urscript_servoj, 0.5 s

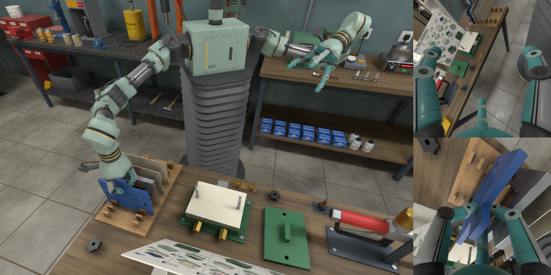R joints 61 54 -43 68 112 -129 -94, 532 -512 140, 0 0 -100, -81 59 0, 6, tips 0 -16 146, 6 6 144, -6 6 144. L joints 62 57 -22 111 -97 108 -148, 434 218 403, 14 -78 -61, -98 -18 0, 142, tips 0 82 147, 71 -41 147, -71 -41 147. Torso joints 398. Base. Camera 1038 -381 747, -72 24 -66, 32 95 0
servoj([1.0582, 0.9434, -0.7497, 1.1793, 1.9494, -2.2568, -1.6377]) # right
rq_move(245) # right
set_thumb([0.000, -0.016, 0.146]) # right
set_index([0.006, 0.006, 0.144]) # right
set_middle([-0.006, 0.006, 0.144]) # right
servoj([1.0851, 0.9979, -0.3869, 1.9339, -1.7010, 1.8884, -2.5896]) # left
rq_move(0) # left
set_thumb([0.000, 0.082, 0.147]) # left
set_index([0.071, -0.041, 0.147]) # left
set_middle([-0.071, -0.041, 0.147]) # left
set_torso([0.398])
set_base([0.000, 0.000, 0.0000])

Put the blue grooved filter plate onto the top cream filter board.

servoj([1.1352, 0.9864, -0.7848, 1.3701, 1.9640, -2.2986, -1.4753]) # right
rq_move(236) # right
set_thumb([0.000, 0.009, 0.131]) # right
set_index([-0.006, -0.014, 0.131]) # right
set_middle([0.006, -0.014, 0.131]) # right
servoj([1.0832, 0.9998, -0.3845, 1.9360, -1.6992, 1.8878, -2.5892]) # left
set_base([0.000, 0.000, 0.0003])
